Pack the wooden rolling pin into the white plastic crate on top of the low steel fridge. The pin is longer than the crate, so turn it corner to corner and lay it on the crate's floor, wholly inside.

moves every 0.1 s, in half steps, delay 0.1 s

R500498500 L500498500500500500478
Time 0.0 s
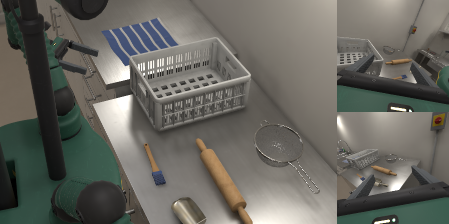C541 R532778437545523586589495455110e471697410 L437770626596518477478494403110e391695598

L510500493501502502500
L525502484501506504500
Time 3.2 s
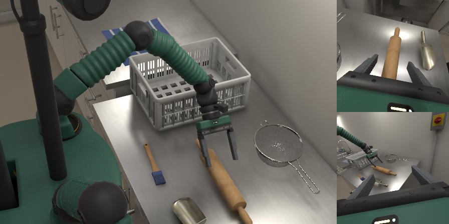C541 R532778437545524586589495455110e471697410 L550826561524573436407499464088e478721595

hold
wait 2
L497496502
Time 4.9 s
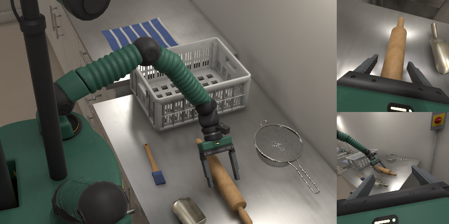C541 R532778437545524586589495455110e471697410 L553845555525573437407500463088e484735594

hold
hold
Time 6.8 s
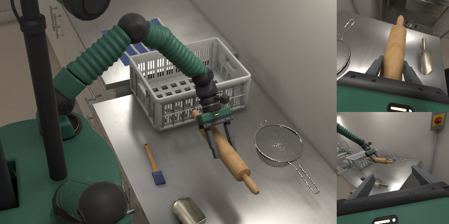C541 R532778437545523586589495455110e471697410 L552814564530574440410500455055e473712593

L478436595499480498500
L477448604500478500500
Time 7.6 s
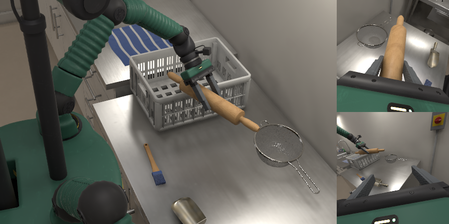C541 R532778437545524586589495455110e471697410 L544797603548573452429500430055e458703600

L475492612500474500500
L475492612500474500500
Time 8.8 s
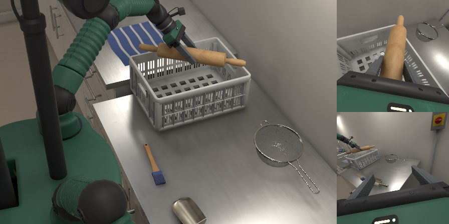C541 R532778438545524586589495455110e471697410 L530796673566573483476499403055e450721618

L497492500502498499500
hold
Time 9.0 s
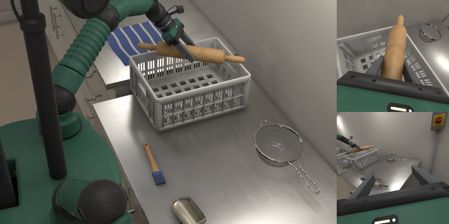C541 R532778438545524586589495455110e471697410 L529796676566573485478500403055e450722619

hold
hold
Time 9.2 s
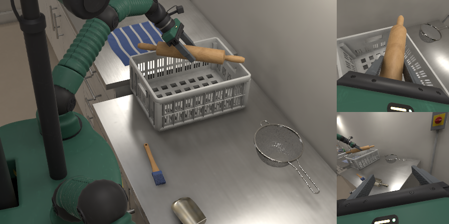C541 R532778438545524586589495455110e471697410 L529796676567573485478500402055e450722619

hold
L498492494
hold
L498492494
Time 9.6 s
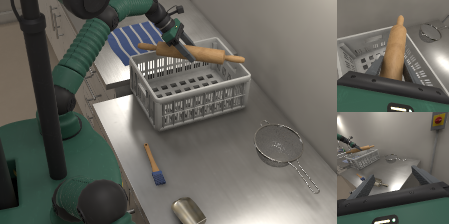C541 R532778438545524586589495455110e471697410 L529796675567573485478500402055e450722619

L496492495
hold
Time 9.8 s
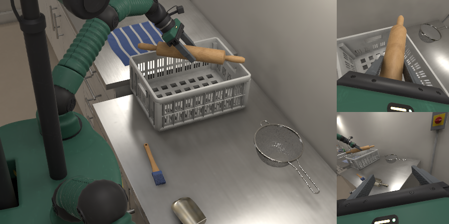C541 R532778437545524586589495455110e471697410 L529796675567573485478500402055e450721618

hold
L496510495
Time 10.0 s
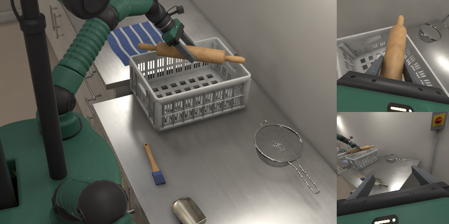C541 R532778437545524586589495455110e471697410 L529796675567573485478500402055e450721618

L494532492
L492554493
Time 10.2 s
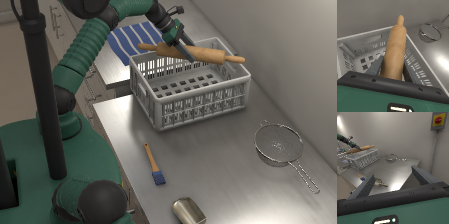C541 R532778437545524586589495455110e471697410 L529797675567573485478500402055e450721619

L492568496
L495576496
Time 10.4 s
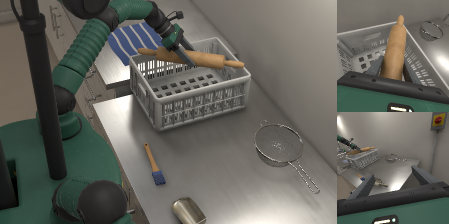C541 R532778437545524586589495455110e471697410 L529803674567573485478500403055e450724620

L496578498
L496578498
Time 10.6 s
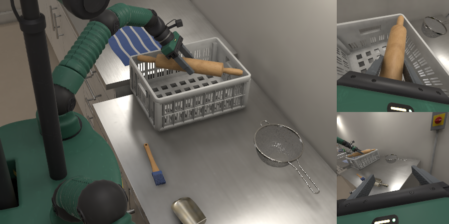C541 R532778437545524586589495455110e471697410 L529812674567573485478500403055e450728621

L496576498
L496574498
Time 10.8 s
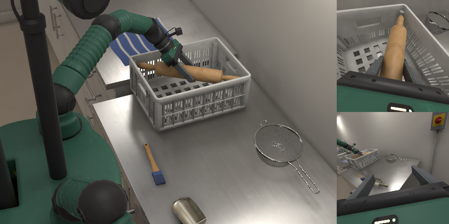C541 R532778438545524586589495455110e471697410 L529821674567573485478500403055e451734623

L496570498
L496560498
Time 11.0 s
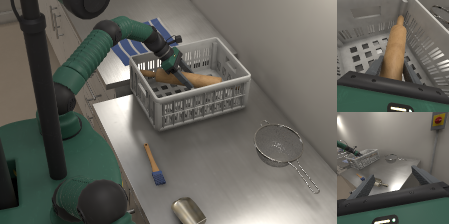C541 R532778438545524586589495455110e471697410 L529830674567573485478500403055e451740624

L498546497
L498530497
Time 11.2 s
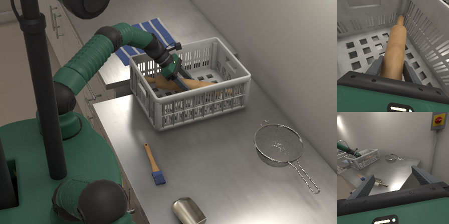C541 R532778438545524586589495455110e471697410 L528837674567573485478500403055e451747625

L498518497
L496506498
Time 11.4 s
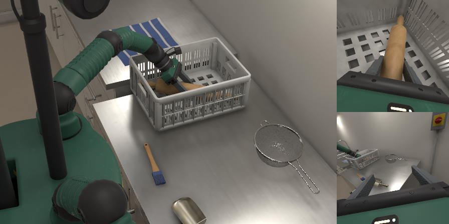C541 R532778438545524586589495455110e471697410 L529842674567573485478500403055e452750625

hold
hold
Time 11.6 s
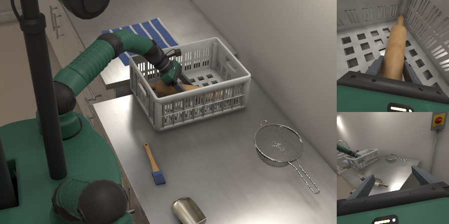C541 R532778437545524586589495455110e471697410 L529843674567573485478500402055e452752625

hold
L499498498498500501527
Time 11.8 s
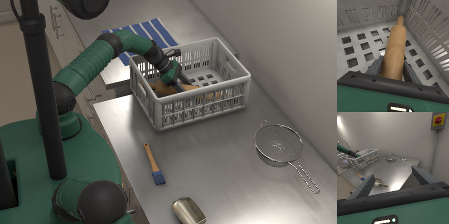C541 R532778437545524586589495455110e471697410 L528843674567573485478500402055e452752625

hold
hold
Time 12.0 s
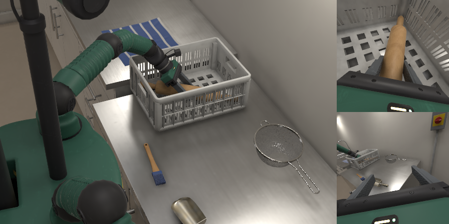C541 R532778437545524586589495455110e471697410 L528843674567573485478500402061e452752625

hold
L498494497
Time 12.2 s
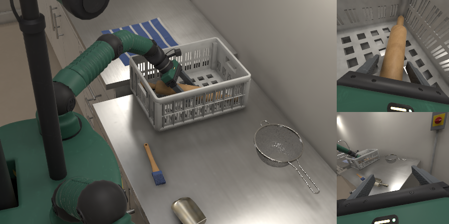C541 R532778437545524586589495455110e471697410 L529843674566573485478500402082e452753625

L498478497
L499456498
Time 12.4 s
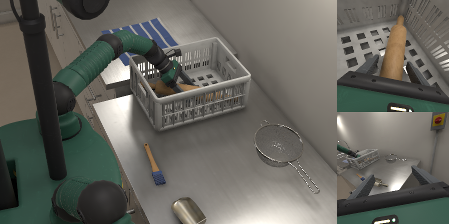C541 R532778437545524586589495455110e471697410 L528843674566573485478500402082e452752625

L497426500
L496404498
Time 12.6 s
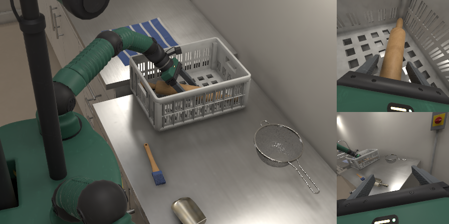C541 R532778437545524586589495455110e471697410 L529839674566573485478500402082e452748625

L495392494
L493388490
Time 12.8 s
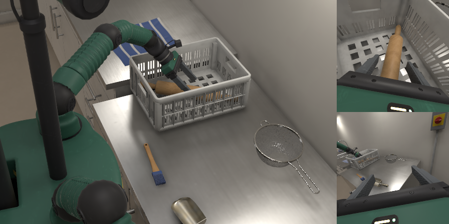C541 R532778437545524586589495455110e471697410 L528832674567573485478500402082e451740624

L488386487
L484388482
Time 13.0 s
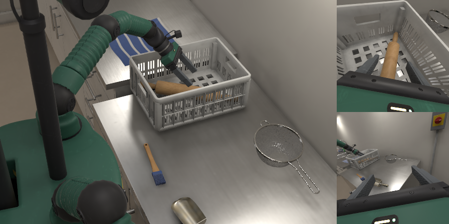C541 R532778437545524586589495455110e471697410 L528818673567573485478500402082e450731622

L475394469500502500500
L465400459
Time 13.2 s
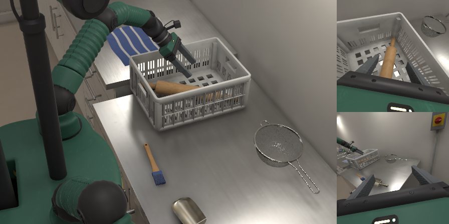C541 R532778437545524586589495455110e471697410 L526807671566573485478500402082e448722619

L457414447
L450428442
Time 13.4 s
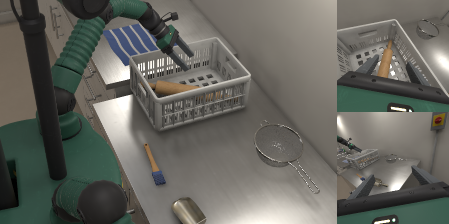C541 R532778437545524586589495455110e471697410 L523797667567573486478501402082e445711615

L455450449
L467470462
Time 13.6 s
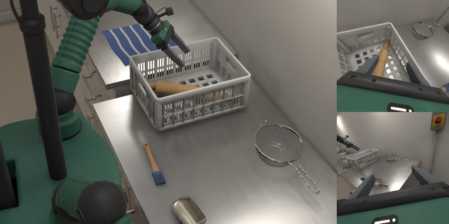C541 R532778437545524586589495455110e471697410 L518789662567573486478501402082e441702609

L483486480
hold
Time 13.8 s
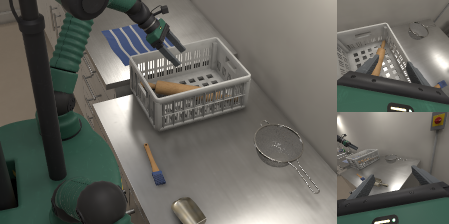C541 R532778437545523586589495455110e471697410 L514786657567573486478501402082e439698606

hold
hold
